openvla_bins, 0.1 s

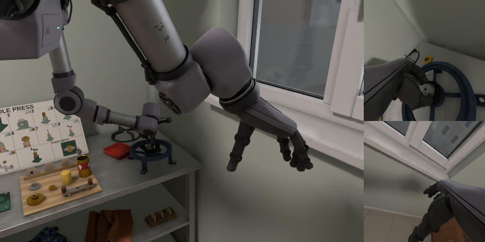R 149 76 511, 1 93 37, 98 -9 19, 96, tips 15 -12 123, 26 105 124, 5 106 125, -16 106 122, -40 102 103. L -145 109 1303, 1 93 37, 31 35 -88, 34, tips 14 -23 124, 23 -71 125, 5 -73 126, -12 -43 55, -28 -40 50. Base. Camera 674, -1 -93 -37

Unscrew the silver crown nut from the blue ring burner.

128 128 128 128 128 128 255 128 128 128 128 128 128 128 128 128 128 128 128 128 128 128 128 128 128 128 170 145 95 128 128 128 128 127 128 128 128 128 128 129 130 128 128 130 128 128 128
